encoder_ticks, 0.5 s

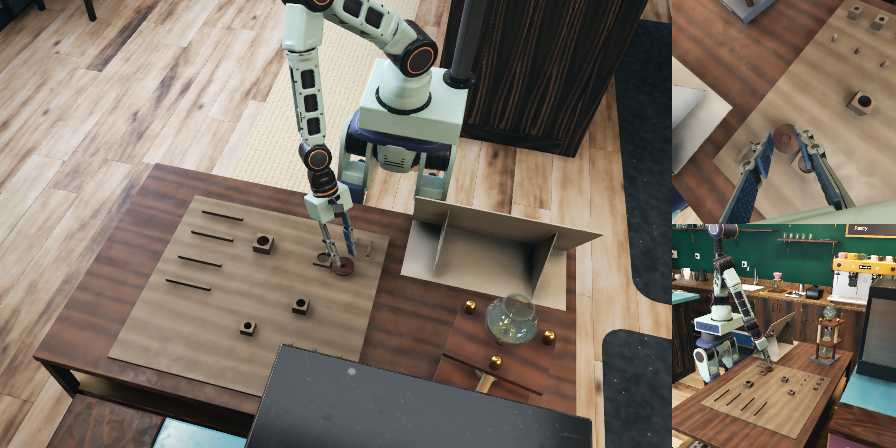R joints 50 45 28 128 28 8 -110, 431 -61 876, 25 32 -92, 79 -62 0, 38. Torso joints 444. Base. Camera 1271 115 2060, -61 -14 -78, -25 97 1
2616,2563,2369,3500,2370,2143,799,38,444,0,0,2048

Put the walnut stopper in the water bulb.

2620,2620,2370,3484,2356,2105,788,38,444,0,0,2048
